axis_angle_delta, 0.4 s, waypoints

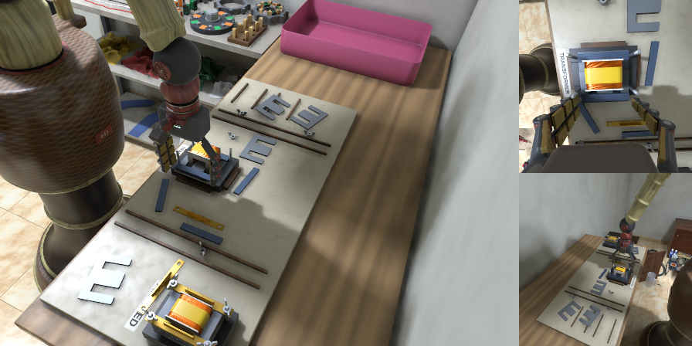R 509 -53 64, 0 0 -100, 100 -1 0, 106. Base. Camera 875 -547 692, -26 64 -72, 91 41 4

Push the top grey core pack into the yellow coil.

position: -0.8 -1.4 -1.1; rotation: -0.13 0.09 -0.99 0.8
base: 0.0 0.0 0.0
